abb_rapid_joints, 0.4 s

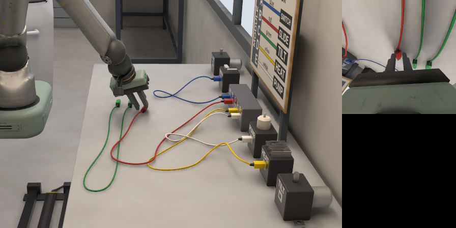R joints 70 29 55 135 13 13 -115, 450 -60 27, 38 33 -87, -92 22 -32, 19. Torso joints 487. Base. Camera 410 -1608 643, 8 92 -39, 100 -8 3
MoveAbsJ [70.3,29.4,54.9,134.9,12.8,12.9,-114.9], vmax, fine, tool0;
g_MoveTo 18.9;
Set_torso [486.7];
Set_base [0.0,0.0,0.0];

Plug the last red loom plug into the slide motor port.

MoveAbsJ [62.7,30.0,47.8,129.6,11.5,19.8,-110.8], vmax, fine, tool0;
g_MoveTo 17.8;
Set_base [0.0,-0.1,0.0];
